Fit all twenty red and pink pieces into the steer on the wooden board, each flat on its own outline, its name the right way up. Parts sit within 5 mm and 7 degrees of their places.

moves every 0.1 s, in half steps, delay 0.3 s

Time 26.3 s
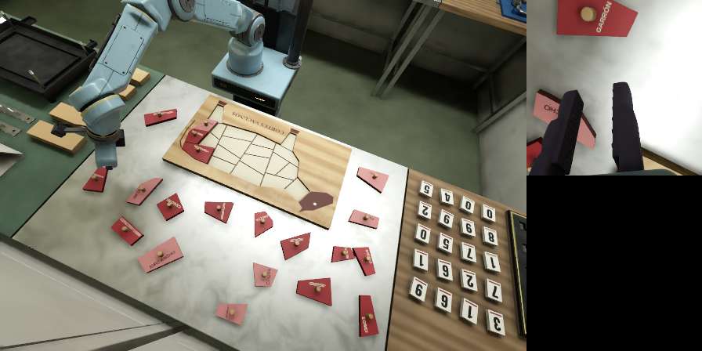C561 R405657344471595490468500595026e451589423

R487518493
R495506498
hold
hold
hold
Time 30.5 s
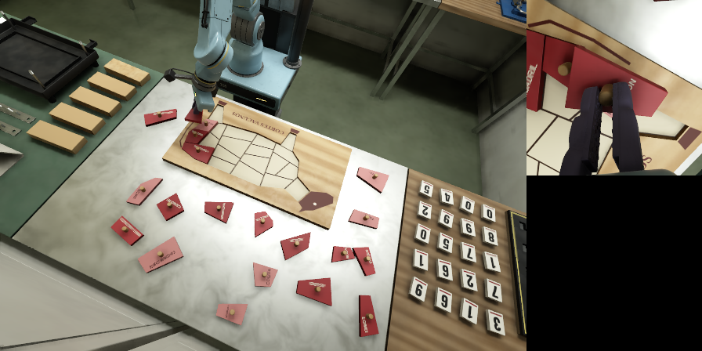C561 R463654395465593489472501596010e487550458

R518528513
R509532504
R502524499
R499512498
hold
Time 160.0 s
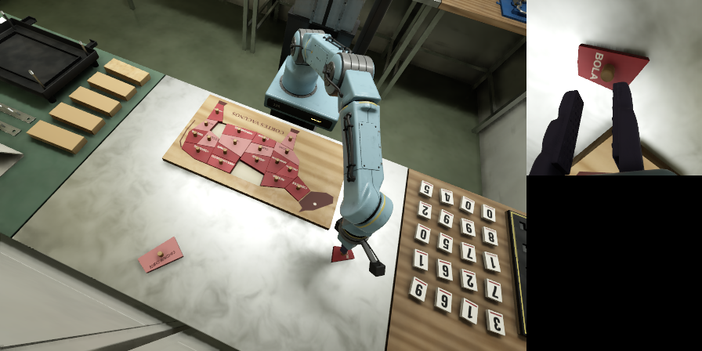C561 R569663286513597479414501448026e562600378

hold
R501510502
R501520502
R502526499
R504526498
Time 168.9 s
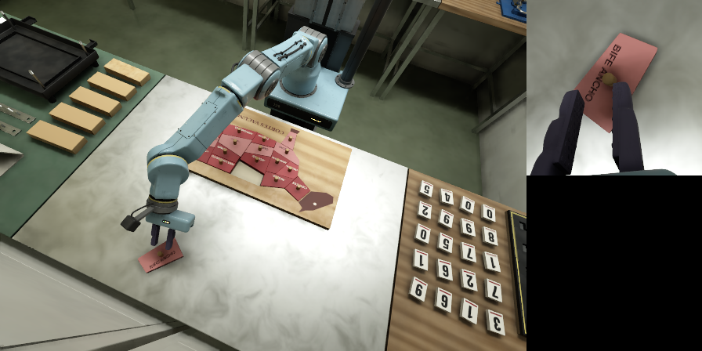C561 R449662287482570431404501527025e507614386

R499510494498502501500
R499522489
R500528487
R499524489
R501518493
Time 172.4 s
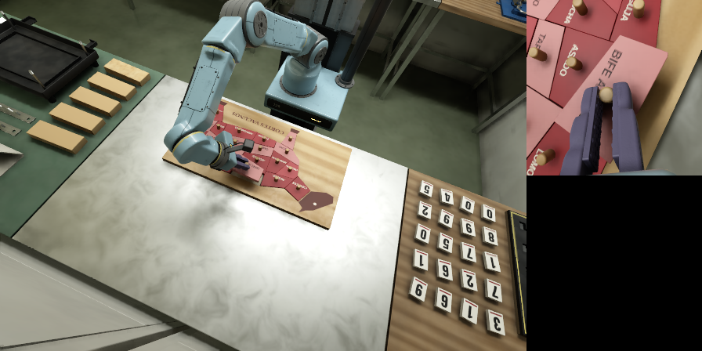C561 R504657345570570515522500402009e497592406

R500506500
hold
hold
hold
R501502497
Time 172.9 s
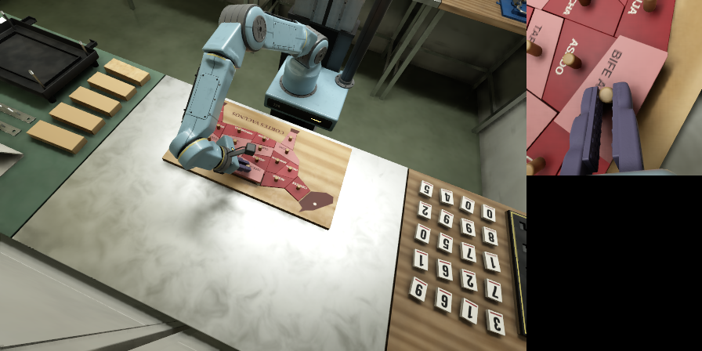C561 R505662345570570518525500403009e497594405

R501506497
R502510499
R500514500
R500514500e490512498
R499514498
R500510500
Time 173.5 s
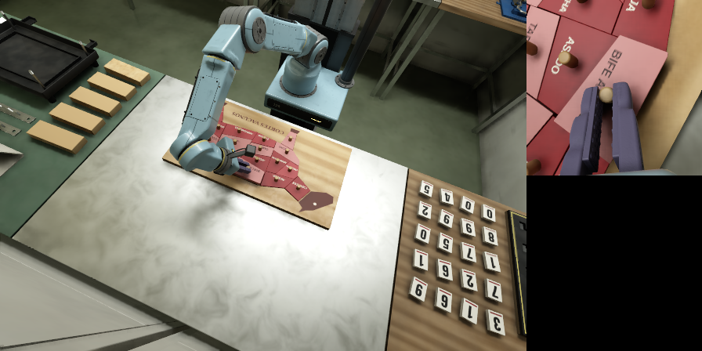C561 R505664345570570518525500403009e497595405

R500506500
hold
hold
hold
R499500498500500500510
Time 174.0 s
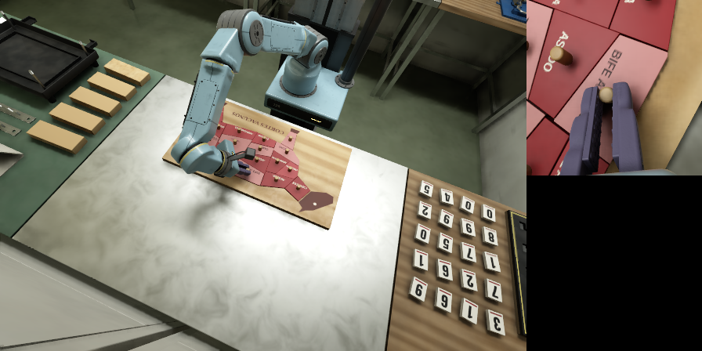C561 R505667345570570518525500403009e496597404

hold
R500500500
hold
hold
hold
R501476497
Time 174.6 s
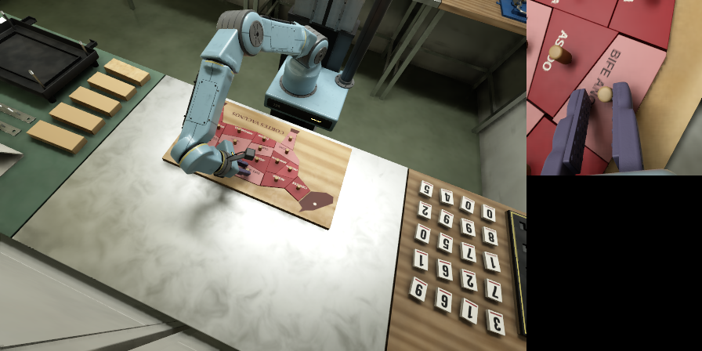C561 R505667345570569518525500403020e496597404

R501456497
R501456497
R499470498499500503530
R499476498499500507500
R500474500497500513500
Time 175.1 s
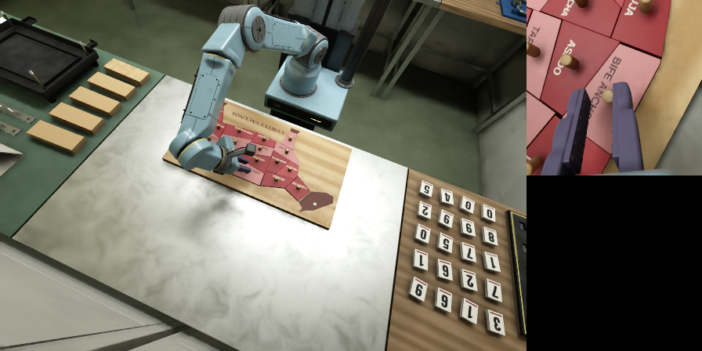C561 R505660345570570518525500403020e497594405

R497440499496500515500
R498398501496500518500
R497382499496500518500
R497386499496500518500
R497400499495500516500
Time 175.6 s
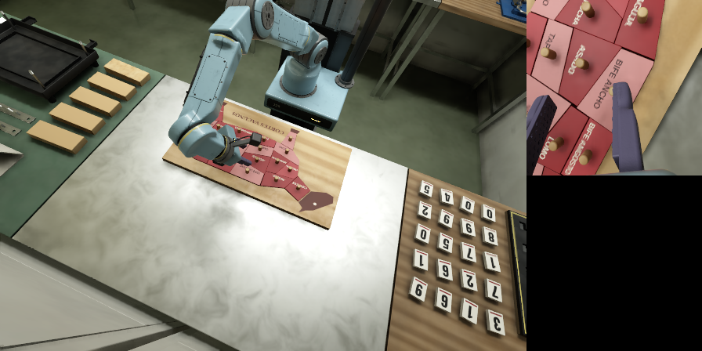C561 R504648344562577516524500403050e501587407

R497416499496500513500
R497444499498500510500
R500470500
R500486500
hold
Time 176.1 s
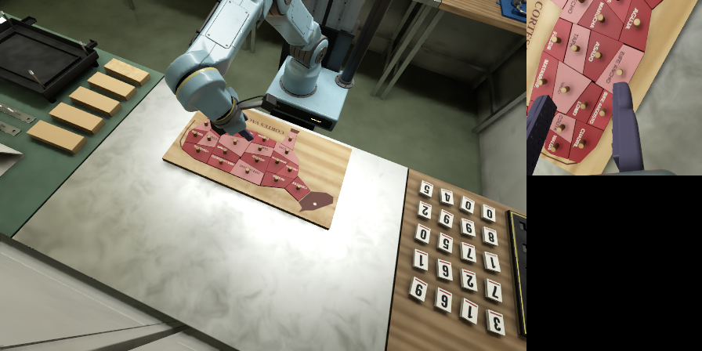C561 R504620344550586512524500403050e510574412

R500500500500500500500
hold
hold
hold
hold
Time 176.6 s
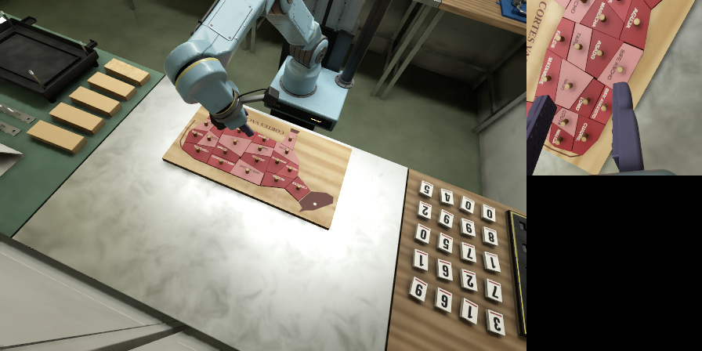C561 R504618344549587512524500403050e512574412

hold
hold
hold
hold
hold
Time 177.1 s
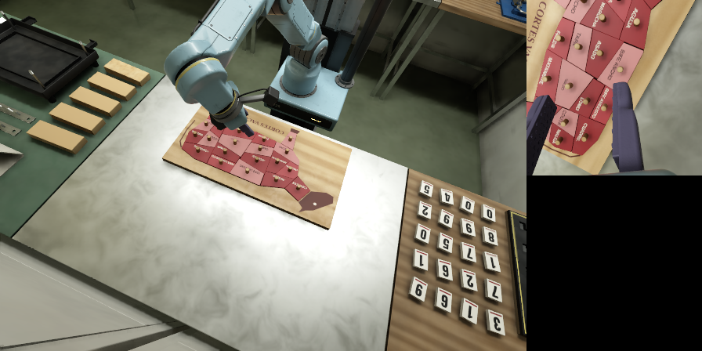C561 R504618344549586512524500403050e512574412

done
